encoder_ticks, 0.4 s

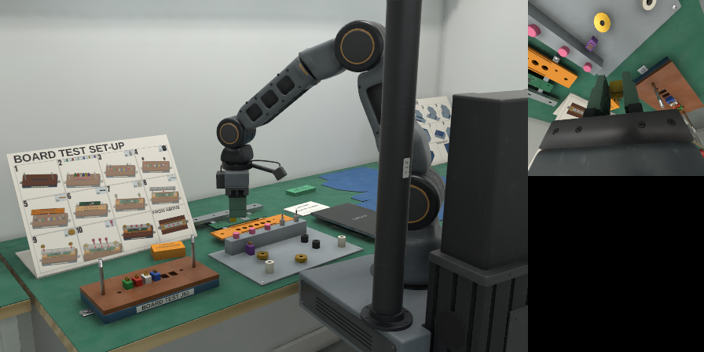R joints -37 15 115 0 51 154, 380 237 935, 0 0 -100, -89 46 0, 21. Torso joints 452. Base. Camera -693 756 1322, 85 -47 -25, -48 -88 -1
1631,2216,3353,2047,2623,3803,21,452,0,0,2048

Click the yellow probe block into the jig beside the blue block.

1512,2284,3225,2049,2682,3722,10,452,0,0,2048
